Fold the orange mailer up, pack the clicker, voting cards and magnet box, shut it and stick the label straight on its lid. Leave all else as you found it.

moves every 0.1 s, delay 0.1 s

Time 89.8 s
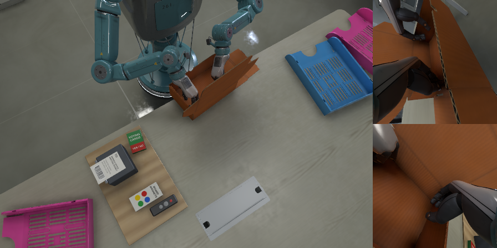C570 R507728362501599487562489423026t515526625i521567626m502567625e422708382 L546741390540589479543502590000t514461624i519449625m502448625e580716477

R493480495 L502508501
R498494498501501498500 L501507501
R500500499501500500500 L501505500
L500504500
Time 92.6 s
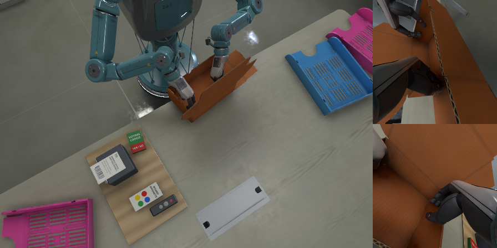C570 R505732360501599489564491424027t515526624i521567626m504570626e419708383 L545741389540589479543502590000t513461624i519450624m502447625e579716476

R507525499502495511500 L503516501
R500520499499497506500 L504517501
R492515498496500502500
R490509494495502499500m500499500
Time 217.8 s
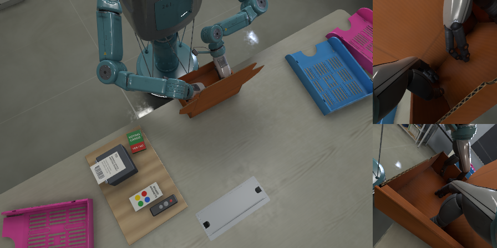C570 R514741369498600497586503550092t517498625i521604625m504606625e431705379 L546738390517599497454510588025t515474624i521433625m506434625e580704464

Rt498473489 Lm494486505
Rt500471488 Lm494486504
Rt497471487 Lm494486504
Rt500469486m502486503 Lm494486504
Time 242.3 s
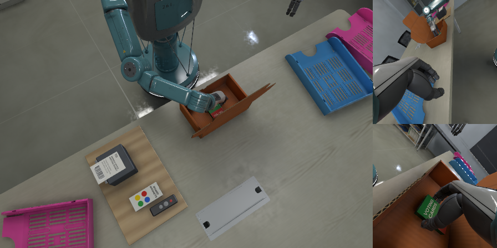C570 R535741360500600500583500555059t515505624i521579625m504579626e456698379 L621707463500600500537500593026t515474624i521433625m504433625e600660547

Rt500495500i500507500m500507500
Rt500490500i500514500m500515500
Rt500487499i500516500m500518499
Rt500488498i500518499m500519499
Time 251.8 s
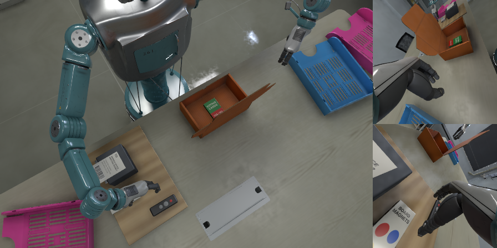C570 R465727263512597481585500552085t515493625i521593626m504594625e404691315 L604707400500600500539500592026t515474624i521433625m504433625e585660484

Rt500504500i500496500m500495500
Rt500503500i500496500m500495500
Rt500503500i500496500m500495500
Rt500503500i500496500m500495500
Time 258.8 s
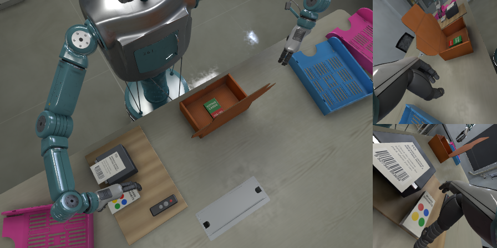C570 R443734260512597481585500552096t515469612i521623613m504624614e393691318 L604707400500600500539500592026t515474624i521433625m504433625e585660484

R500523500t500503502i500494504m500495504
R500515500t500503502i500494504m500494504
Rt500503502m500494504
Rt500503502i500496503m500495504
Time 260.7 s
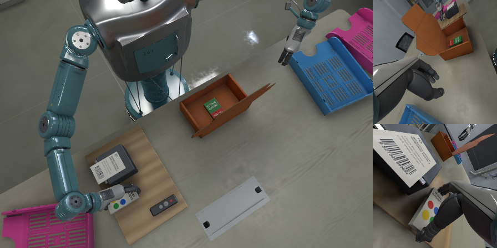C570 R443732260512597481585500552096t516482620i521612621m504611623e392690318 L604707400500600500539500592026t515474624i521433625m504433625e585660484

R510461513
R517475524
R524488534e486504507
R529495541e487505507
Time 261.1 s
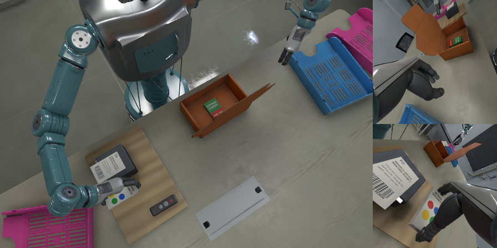C570 R449717268512597480585500552096t516482620i521612621m504611623e388688319 L604707400500600500539500592026t515474624i521433625m504433625e585660484

R532498544t499509503m500492502
R532498544
R532498543501499499500
R532499543
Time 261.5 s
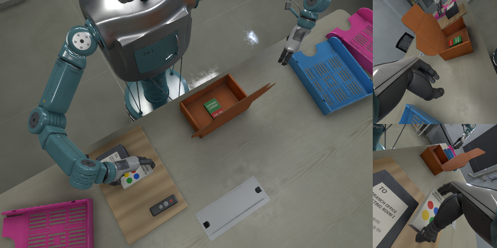C570 R462716286511597480585501552096t516480619i521611621m504610623e385691321 L604707400500600500539500592026t515474624i521433625m504433625e585660484

R532499544
R531498544500499500500
R532498542
R533498541
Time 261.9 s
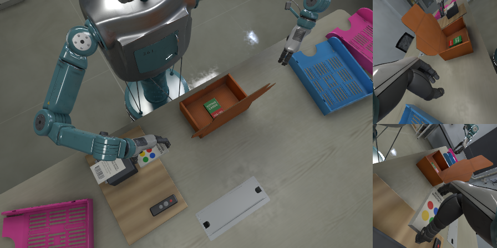C570 R475715305511597480585501553096t515480619i521610621m504610623e391695321 L604707400500600500539500592026t515474624i521433625m504433625e585660484

R534498540
R536498539
R538498537
R539498536
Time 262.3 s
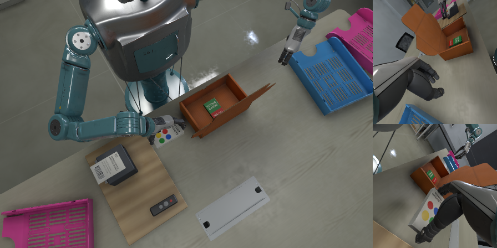C570 R490715323512597481585501553096t515480619i521610621m504610623e405699319 L604707400500600500539500592026t515474624i521433625m504433625e585660484

R540498534
R541498533500499500500
R542497532
R543497531
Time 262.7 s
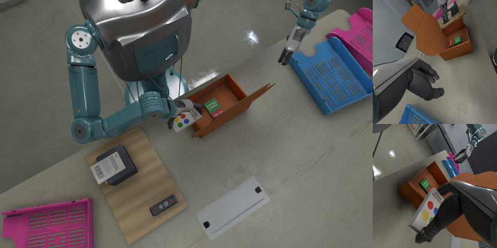C570 R508714338511597481584501554096t515480619i521610621m504610623e426701319 L604707400500600500539500592026t515474624i521433625m504433625e585660484

R543498531500499499500
R543498531
R543498531
R540498529
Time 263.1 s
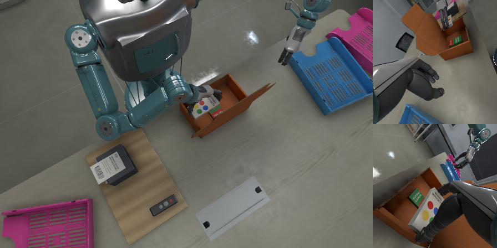C570 R527713351512597481584501555096t515480619i521610621m504610623e446699324 L604707400500600500539500592026t515474624i521433625m504433625e585660484

R525499518
R509499506t499510502m501493501
hold
hold
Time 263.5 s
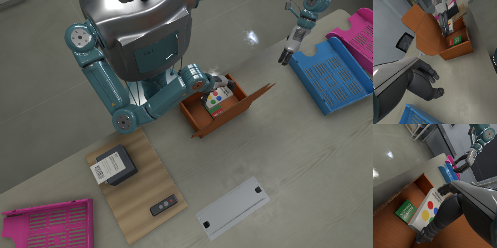C570 R535713358512597481584501555096t516481619i521611621m504610623e453698327 L604707400500600500539500592026t515474624i521433625m504433625e585660484

R500521499
R500542498501499500500
R500549498
R500544500
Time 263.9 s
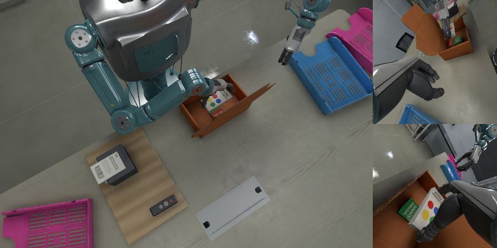C570 R536724357512598482583500555096t516482620i521611621m505610623e448705329 L604707400500600500539500592026t515474624i521433625m504433625e585660484

R500535500
R500523500
R500512500t498507502m500491502
hold
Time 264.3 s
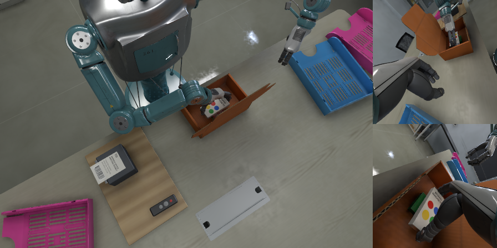C570 R536738357512598482583500555096t516482620i521611621m505610623e445710332 L604707400500600500539500592026t515474624i521433625m504433625e585660484

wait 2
Rt498506502i499492503m500494501
Rt500502500i500497501m500498500
Rt500500499i500501500m500501500
Rt500499499i500501499m500501499
Rt500498499i500501499m500502499
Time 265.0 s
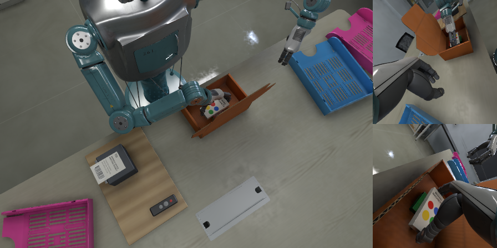C570 R536738357512598482583500555096t515480618i521614620m504612623e445710332 L604707400500600500539500592026t515474624i521433625m504433625e585660484

Rt498498499i500501498m500502498
Rt499496498i500505497m500506496
Rt500496497i500505497m500506496
Rt499499499i500503498m500504497
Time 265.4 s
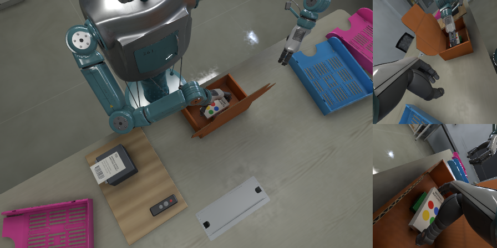C570 R536738357512598482583500555096t514476617i521617618m504616620e445710332 L604707400500600500539500592026t515474624i521433625m504433625e585660484

Rt501500500
R500499500
R500494500t501500500
R500486500
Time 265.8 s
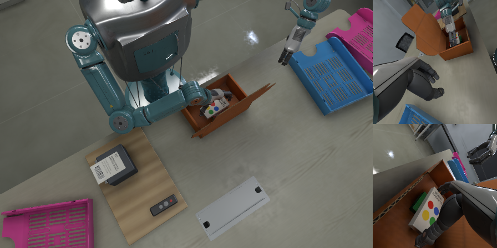C570 R536737357512598482583500555096t515475616i521618616m504619618e445710331 L604707400500600500539500592026t515474624i521433625m504433625e585660484

R500469500
R498456499
R491458494500504500500
R481470486500508500500
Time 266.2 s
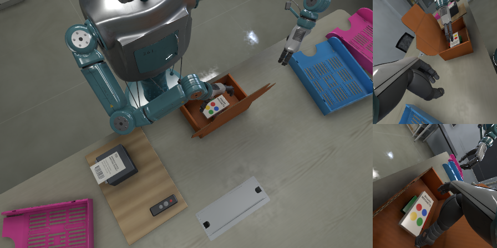C570 R534721356512597481584500554096t515475616i521618616m504619618e448703328 L604707400500600500539500592026t515474624i521433625m504433625e585660484

R468484477500513500500
R459495471500517500500
R456500469500519501500
R455501469500519501500
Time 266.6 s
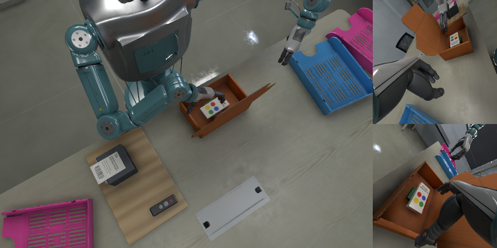C570 R518717345508597479595499532096t515475616i521618616m504619618e433704322 L604707400500600500539500592026t515474624i521433625m504433625e585660484

R455501469500519501500
R456500469500519500500
R457500468500519500500
R459501467500518501500
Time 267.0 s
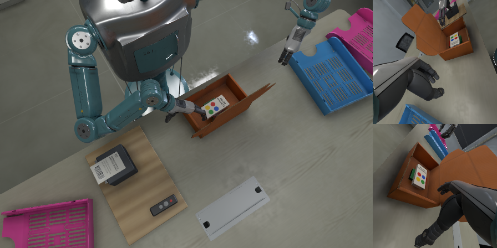C570 R498717331502598478600499504096t515475616i521618616m504619618e413704321 L604707400500600500539500592026t515474624i521433625m504433625e585660484

R463501466500518501500
R468500464500519501500
R475500461500519501500
R482500458500519501500
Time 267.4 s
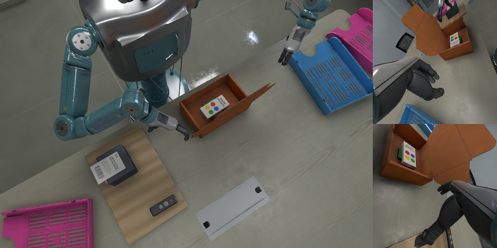C570 R484717315495598479597500477096t515475616i521618616m504619618e399701321 L604707400500600500539500592026t515474624i521433625m504433625e585660484

R489500455499519500500
R494500453499519500500
R499500451499519500500
R502500449500519500500
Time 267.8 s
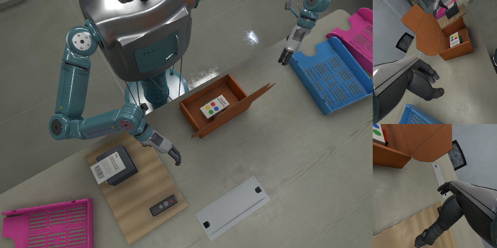C570 R481717295489598481587500450096t515475616i521618616m504619618e399700320 L604707400500600500539500592026t515474624i521433625m504433625e585660484

R504500449500519500500
R504500449499518500500
R504500449499518500500
R505500449499519500500
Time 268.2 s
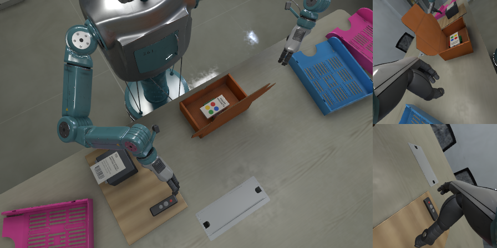C570 R482717273484598485569500428096t515475616i521618616m504619618e409698317 L604707400500600500539500592026t515474624i521433625m504433625e585660484

R505500449499519500500
R504500452499517500500
R503500470499511500500
hold
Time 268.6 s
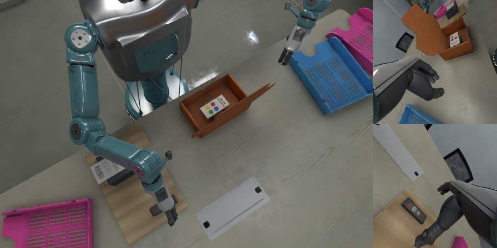C570 R484717254481598490550501413096t515475616i521618616m504619618e421693315 L604707400500600500539500592026t515474624i521433625m504433625e585660484

hold
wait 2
R500500500
Rt500501500i500499501
Rt500503502i500496503m500498501
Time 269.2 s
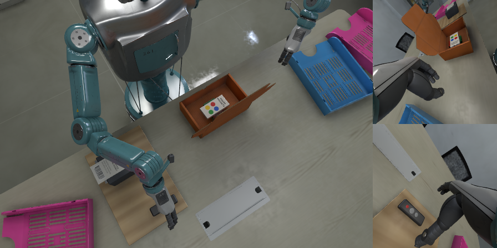C570 R484717254481598489550500413096t515475616i521618616m504619618e421693315 L604707400500600500539500592026t515474624i521433625m504433625e585660484

Rt503506505i500492506m500494504
Rt501510506i500488507m500490506
Rt500510505i500491505m500490506
hold
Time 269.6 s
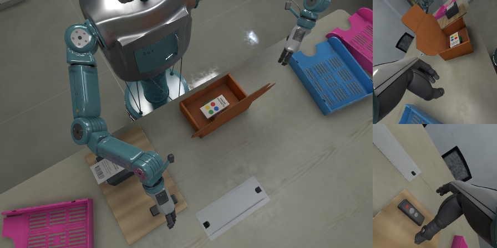C570 R484717254481598489550500413096t517483621i521609623m504611623e421693315 L604707400500600500539500592026t515474624i521433625m504433625e585660484

Rt499503501
hold
hold
R500519501t500509501i500495500m500495500e496505502
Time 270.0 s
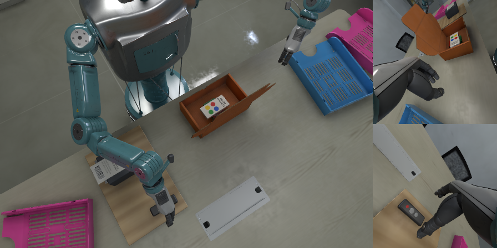C570 R484717254481598489550500413096t515488623i521604625m504606625e421693315 L604707400500600500539500592026t515474624i521433625m504433625e585660484

R500537502
R499543502t500508501i500497500m500495500
R500538501t499506500i500502499m500495500
R500530501t499506500i500504498m500495500
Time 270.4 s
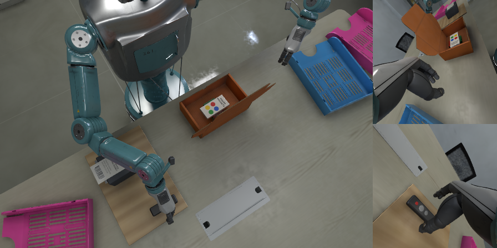C570 R484734255481598489550500413084t515498624i521595627m504600625e419699318 L604707400500600500539500592026t515474624i521433625m504433625e585660484

R500522500t500505500i500505498m500495500
R500512500t500506500i500509498m500495500
Rt500506500m500495500
Rt500505500m500495500
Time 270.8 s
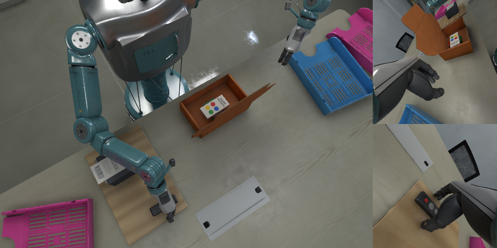C570 R484740255481598489550500413076t515506624i521600626m504593625e419702319 L604707400500600500539500592026t515474624i521433625m504433625e585660484

Rt500505500m500495500
Rt500505500m500495500
Rt500504500m500495500
Rt500504500m500495500
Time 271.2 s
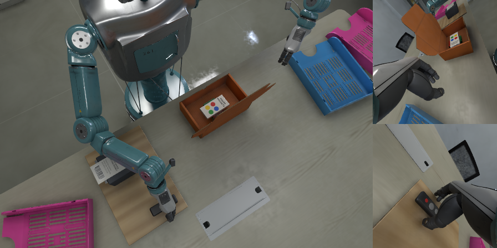C570 R484740255481598489550500413068t515511624i521602625m505587625e419702319 L604707400500600500539500592026t515474624i521433625m504433625e585660484

Rt500503500m500495500
Rt500503500m500495500
Rt500503500m500495500
Rm500495500
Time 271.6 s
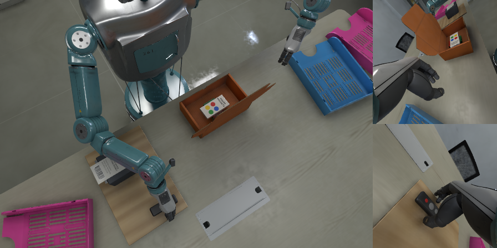C570 R484740255481598489550500413062t515515624i521602625m505581625e419702319 L604707400500600500539500592026t515474624i521433625m504433625e585660484

Rt500502500m499495500
Rt500502500m499495500
Rt500502500m500495500
Rt500502500m500495500
